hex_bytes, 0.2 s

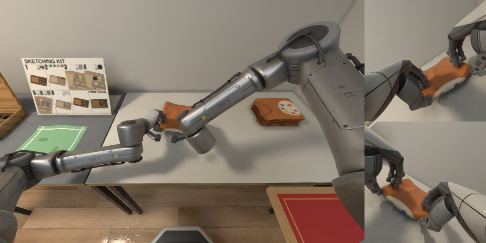R 28 515 447, -10 92 37, 3 -37 93, 30, tips 15 28 134, 25 74 136, 7 74 135, -11 75 131. L -99 516 467, 20 92 34, -20 38 -90, 30, tips 15 -28 134, 25 -73 135, 7 -74 135, -11 -74 132. Base. Head 0 46. Camera 561, 0 72 69, 100 0 0

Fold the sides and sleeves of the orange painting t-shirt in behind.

7F780F74984780B82EB5D8008008008008008008008008008008008007ED7F773E7B78147EFB66800800800800800800800800800800800800800800800800800
